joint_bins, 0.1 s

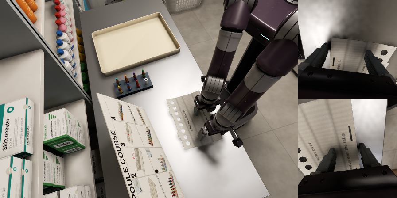R joints -40 71 11 63 0 34 -36, 437 135 13, 0 1 -100, -97 24 0, 61. L joints 8 52 28 83 9 12 -121, 480 244 20, 10 -2 -99, 97 -23 10, 94. Torso joints 797. Base. Camera 772 361 794, -16 -46 -87, -87 48 -9

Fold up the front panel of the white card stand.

128 128 128 128 128 128 128 165 128 129 127 127 127 129 129 255 128 128 128 128
